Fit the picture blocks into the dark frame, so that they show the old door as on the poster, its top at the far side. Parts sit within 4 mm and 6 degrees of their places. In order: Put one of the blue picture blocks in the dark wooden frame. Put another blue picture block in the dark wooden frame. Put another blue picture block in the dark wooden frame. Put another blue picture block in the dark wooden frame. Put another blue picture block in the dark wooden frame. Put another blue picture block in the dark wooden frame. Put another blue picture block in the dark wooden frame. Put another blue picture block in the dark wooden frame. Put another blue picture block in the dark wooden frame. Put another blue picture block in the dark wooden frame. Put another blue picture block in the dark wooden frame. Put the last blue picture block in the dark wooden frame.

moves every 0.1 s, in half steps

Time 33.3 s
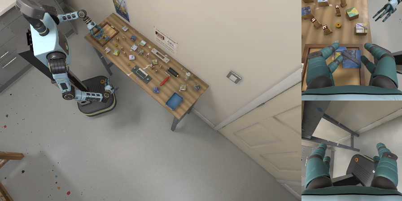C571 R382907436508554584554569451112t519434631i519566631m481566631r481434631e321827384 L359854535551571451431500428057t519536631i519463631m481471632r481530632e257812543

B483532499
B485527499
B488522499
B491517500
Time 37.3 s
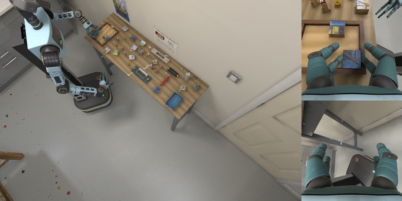C571 R370907447508554584554569451112t519434631i519566631m481566631r481434631e309827395 L346864545552570452432500426057t519536631i519463631m481471632r481530632e245813550

L498500500
hold
hold
hold
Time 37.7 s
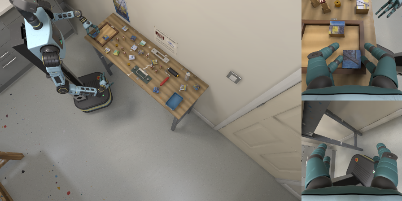C571 R370907447508554584554569451112t519434631i519566631m481566631r481434631e309827395 L346864545552570452432500426057t519536631i519463631m481471632r481530632e245813550

hold
L498498498m500507499r500493499
L498496498m500501500r500501500
Lt500502500i500498500m500498500r500502500
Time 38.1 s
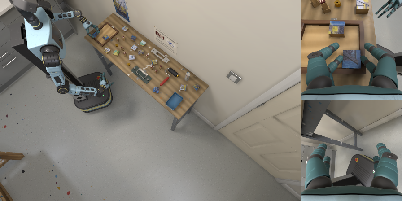C571 R370907447508554584554569451112t519434631i519566631m481566631r481434631e309827395 L346864545552570452432500426057t519536631i519463631m481470632r481530632e245813550

L500494500t500501500i500499500m500498500r500502500
L500488500t500499500i500501500
L500478500t500499500i500501500r500501500
L504456499m500499500r500502500
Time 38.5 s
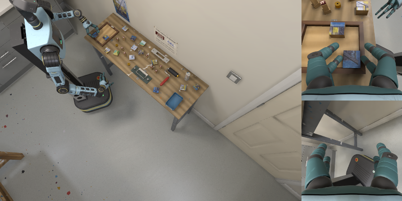C571 R370907447508554584554569451112t519434631i519566631m481566631r481434631e309827395 L346862545552571452432500426057t519537631i519463631m481468632r481532632e245813551

L513436498502498500500m500495499r500505499
L540428495502494500500
L569434491502488502500
L597452484502482502500
